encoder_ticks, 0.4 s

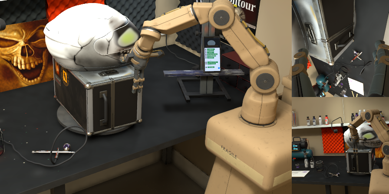R joints 44 32 86 -48 52 -122, 305 -361 285, -2 -53 -85, 9 84 -53, 106, tips 0 -63 122, 10 63 123, -10 63 123. Torso joints 491. Camera 1121 884 972, -51 -72 -46, -83 56 4
2549,2412,3022,1507,2644,665,106,0,-63,122,10,63,123,-10,63,123,491

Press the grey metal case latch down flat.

2510,2299,3137,1512,2656,654,106,0,-63,122,10,62,124,-10,62,123,491
